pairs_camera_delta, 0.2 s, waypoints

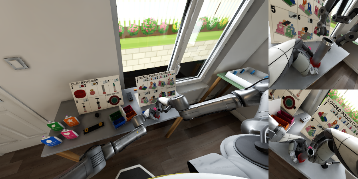R 204 156 724, 0 72 69, -41 -63 66, 32, tips 15 27 134, 26 75 136, 7 75 136, -11 43 71. L 203 235 807, 82 43 37, -3 69 -72, 26, tips 13 -19 134, 17 -75 135, 7 -48 68, -11 -47 60. Camera 744, 0 -72 -69

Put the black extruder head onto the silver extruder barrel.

R: position x=+0 y=-8 z=-7 thumb thumb_x=+0 thumb_y=+0 thumb_z=+0 index index_x=+0 index_y=+0 index_z=+0 middle middle_x=+0 middle_y=+0 middle_z=+0 ring ring_x=+0 ring_y=+0 ring_z=+0 | L: position x=+0 y=+0 z=+0 grip=-15 thumb thumb_x=+0 thumb_y=-20 thumb_z=-4 index index_x=+2 index_y=+20 index_z=-6 middle middle_x=+0 middle_y=+0 middle_z=+0 ring ring_x=+0 ring_y=+0 ring_z=+0
